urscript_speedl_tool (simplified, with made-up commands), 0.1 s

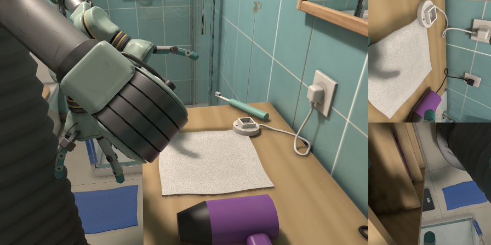R -214 432 546, 0 100 0, -79 0 61, 142, tips 0 -82 147, 71 41 147, -71 41 147. L -27 298 698, 81 56 -15, 56 -69 45, 142, tips 0 82 147, 71 -41 147, -71 -41 147. Camera 1288, -1 51 86, 100 2 0

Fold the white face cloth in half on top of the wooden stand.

right: speedl(in_tool([0.000, 0.000, 0.000, 0.00, 0.00, 0.00]), a=5)
right: rq_move(0)
right: set_thumb([0.000, 0.000, 0.000])
right: set_index([0.000, 0.000, 0.000])
right: set_middle([0.000, 0.000, 0.000])
left: speedl(in_tool([0.049, -0.044, -0.025, 0.30, 0.48, 0.30]), a=5)
left: rq_move(0)
left: set_thumb([0.000, 0.000, 0.000])
left: set_index([0.000, 0.000, 0.000])
left: set_middle([0.000, 0.000, 0.000])
